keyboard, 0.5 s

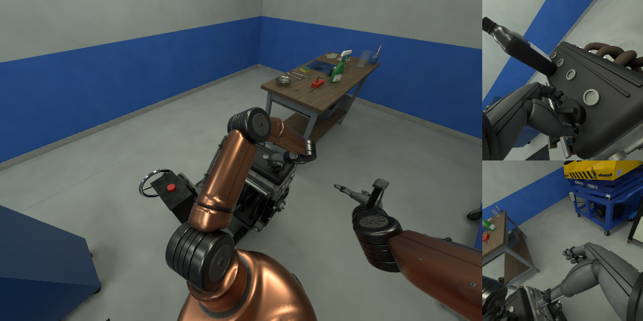R 326 418 245, -13 45 88, 93 35 -4, 81, tips 13 -10 103, 18 89 104, 3 90 105, -11 90 102. L 179 637 511, 1 100 0, 81 -1 -59, 47, tips 13 -8 104, 20 -68 105, 5 -68 105, -9 -33 55. Camera 1604, 0 76 66, 100 0 0

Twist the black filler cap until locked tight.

L> x19 thumb 5 -43 -13 index -2 19 -4 middle -1 17 -6 ring 1 0 -2
